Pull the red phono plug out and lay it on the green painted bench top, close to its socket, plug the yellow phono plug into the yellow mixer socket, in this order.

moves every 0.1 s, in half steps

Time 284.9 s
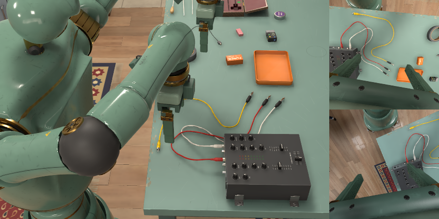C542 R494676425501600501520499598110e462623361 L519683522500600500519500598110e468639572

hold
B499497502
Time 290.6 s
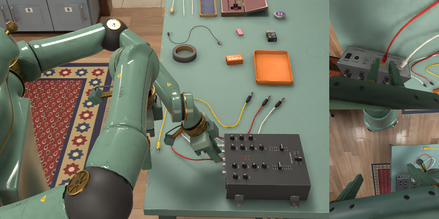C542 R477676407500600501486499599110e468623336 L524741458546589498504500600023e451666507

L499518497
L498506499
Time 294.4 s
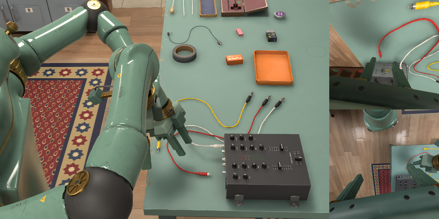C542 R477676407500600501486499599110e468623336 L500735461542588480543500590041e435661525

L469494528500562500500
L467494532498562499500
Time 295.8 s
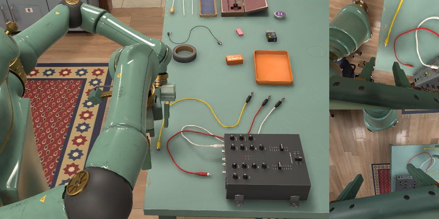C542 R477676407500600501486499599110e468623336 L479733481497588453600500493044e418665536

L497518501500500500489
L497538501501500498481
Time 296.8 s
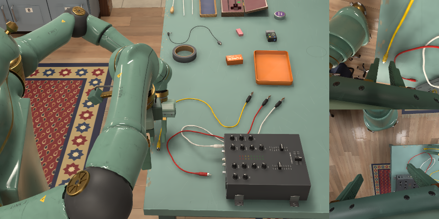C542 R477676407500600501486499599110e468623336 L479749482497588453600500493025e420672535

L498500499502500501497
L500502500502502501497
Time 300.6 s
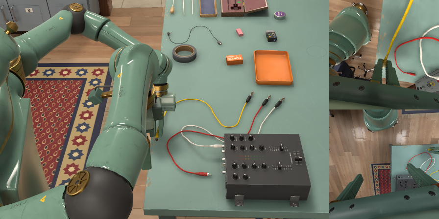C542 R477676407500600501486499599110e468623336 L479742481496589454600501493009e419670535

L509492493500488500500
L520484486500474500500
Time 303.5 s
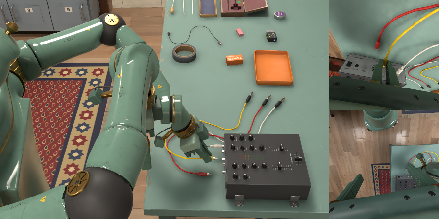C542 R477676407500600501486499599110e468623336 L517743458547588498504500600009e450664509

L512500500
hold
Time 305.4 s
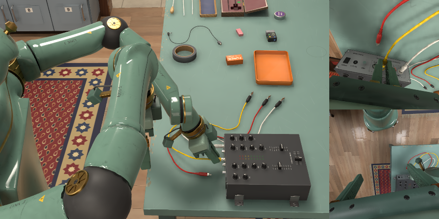C542 R477676407500600501486499599110e468623336 L523744457546589498504500600009e452664505

L519500500
L522500499
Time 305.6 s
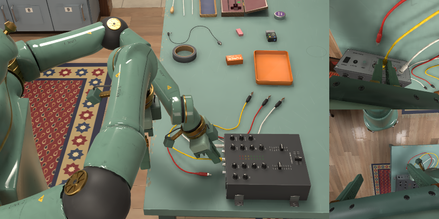C542 R476676407501600501486499599110e468623336 L524744457546589498504500600009e453664505

L523500500
L522498499
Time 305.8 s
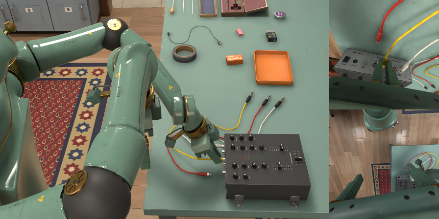C542 R477676407501600501486499599110e468623336 L524744457545589498504500600009e453664504

L523498500
hold
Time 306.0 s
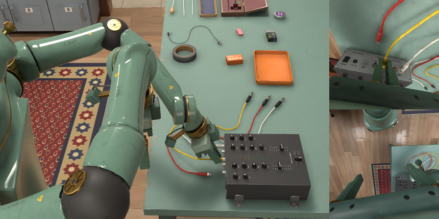C542 R476676408501600501486499599110e468623336 L524744457544590498504500600009e453664504

hold
L516498500
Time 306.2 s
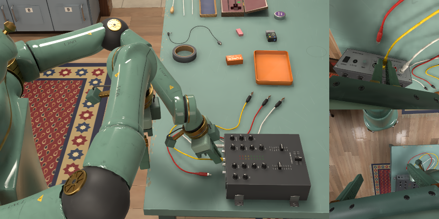C542 R476676408501600501486499599110e468623336 L524744457544590498504500600009e453664504

L509498501
L502498501
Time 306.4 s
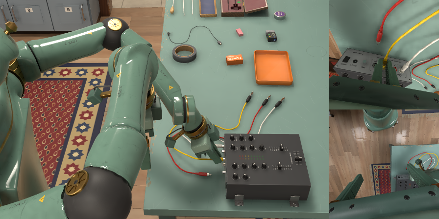C542 R477676407500600501486499599110e468623336 L524744457545589498504500600009e453664504

L496498500
L494498499
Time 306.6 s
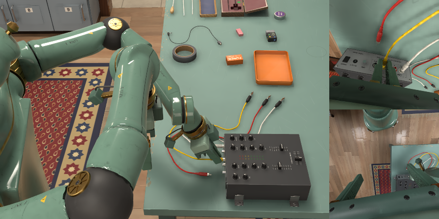C542 R477676407500600501486499599110e468623336 L524744457547588498504500600009e453664505

hold
hold
L497498501
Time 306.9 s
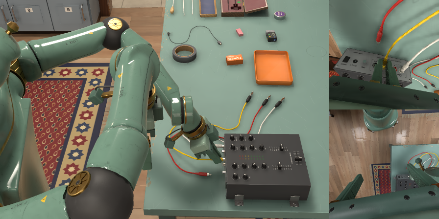C542 R477676407500600501486499599110e468623336 L524744457547588498504500600009e453664505

L498500499500500500510
L499500502500500500508
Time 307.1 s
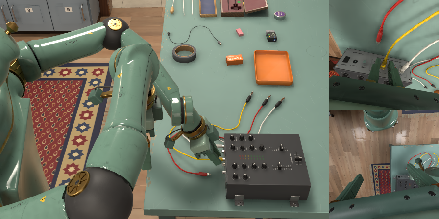C542 R477676407500600501486499599110e468623336 L524744457547588498504500600019e453665505

hold
hold
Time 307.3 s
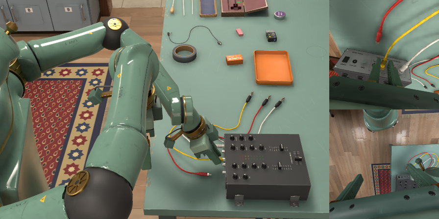C542 R477676407500600501486499599110e468623336 L524744458547588498504500600017e452665505

L498496499
L498480499
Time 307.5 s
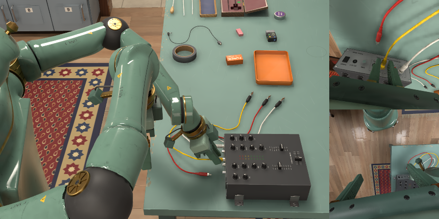C542 R477676407500600501486499599110e468623336 L524744458547588498504500600017e452664505

L498462499500500500512
L493442500
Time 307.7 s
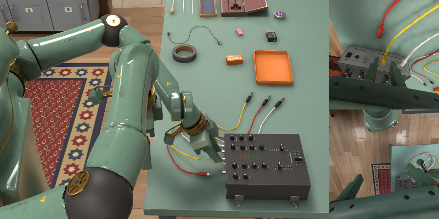C542 R477676407500600501486499599110e468623336 L524740458547588498504500600028e452662506

L486428501500500500527
L478422501e483446518
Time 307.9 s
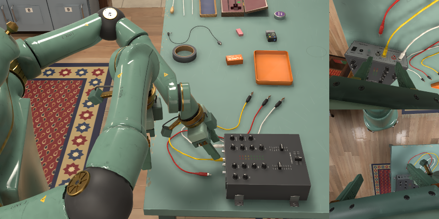C542 R477676407500600501486499599110e468623336 L522731458547588498504500600055e451658508

L474428501
L477446500
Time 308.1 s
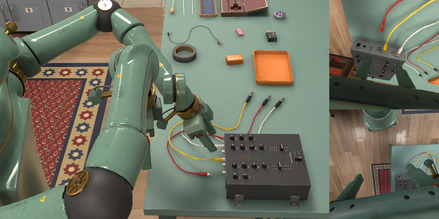C542 R477676407500600501486499599110e468623336 L519724458548588498504500600055e449653510

L484462500
L490480501
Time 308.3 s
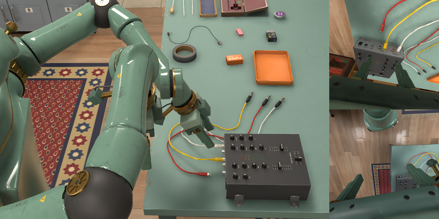C542 R477676407500600501486499599110e468623336 L518721458547588498504500600055e447650511

hold
hold
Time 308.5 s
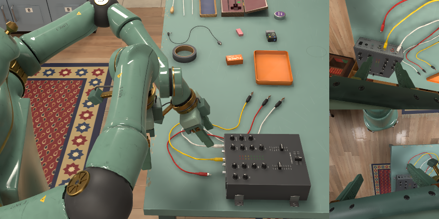C542 R477676407500600501486499599110e468623336 L518720458547588498504500600055e447649511

hold
hold
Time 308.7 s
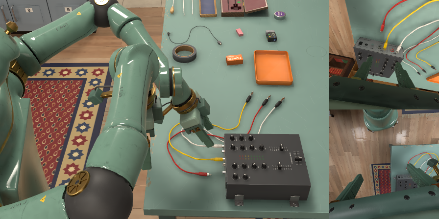C542 R477676407500600501486499599110e468623336 L518720458547588498504500600055e447649511

hold
hold
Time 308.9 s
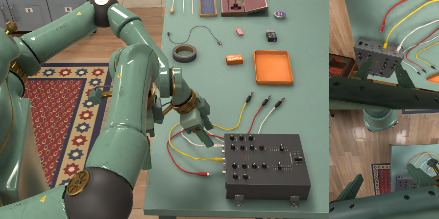C542 R477676407500600501486499599110e468623336 L518720458547588498504500600055e447649511

hold
hold
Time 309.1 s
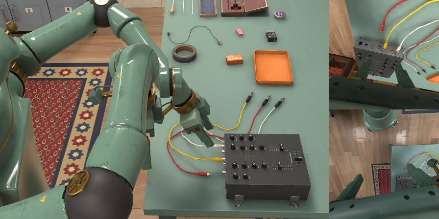C542 R477676407500600501486499599110e468623336 L518720458547588498504500600055e447649511

done
